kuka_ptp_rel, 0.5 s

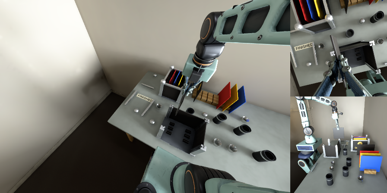R joints -17 -7 8 118 -2 63 25, 361 138 334, 12 0 -99, 0 -100 0, 4. Torso joints 388. Base. Head 28 52. Camera -14 170 698, 54 29 -79, 47 -88 0

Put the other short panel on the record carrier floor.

PTP_REL {A1 -3.96, A2 -7.72, A3 6.36, A4 7.53, A5 2.52, A6 0.34, A7 9.07}
GRIP(0.0)
